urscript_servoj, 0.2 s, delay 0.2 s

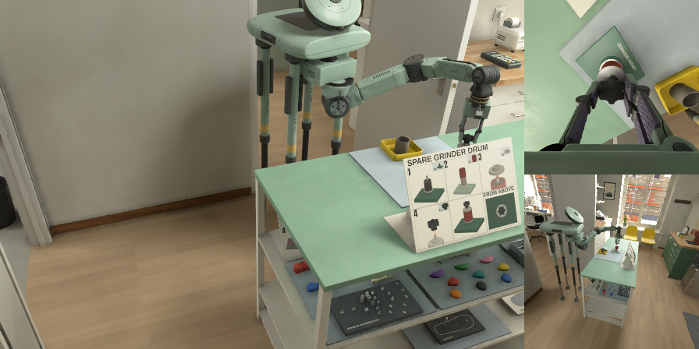R joints -62 116 83 73 -114 -103 -144, 750 210 1045, 0 0 -100, -78 -63 1, 38. Torso joints 617. Base. Camera 1624 -1267 1891, -70 45 -55, 54 84 0
servoj([-1.0868, 2.0201, 1.4541, 1.2741, -1.9819, -1.8023, -2.5173])
rq_move(175)
set_torso([0.617])
set_base([0.000, 0.000, 0.0000])

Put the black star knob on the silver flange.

servoj([-1.0893, 2.0037, 1.4435, 1.2839, -1.9657, -1.8044, -2.4288])
rq_move(196)
set_base([0.000, 0.000, -0.0005])
